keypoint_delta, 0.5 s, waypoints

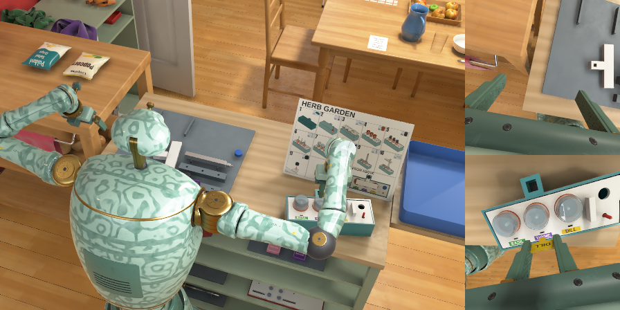R 338 1222 1017, -2 100 1, 100 2 -8, 33. L -499 1163 1285, 14 90 41, 95 -1 -31, 110. Base. Camera 1391, 1 72 70, 100 -2 0

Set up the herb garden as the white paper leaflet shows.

R559548480509500497496499500 L500500500500501500500501500
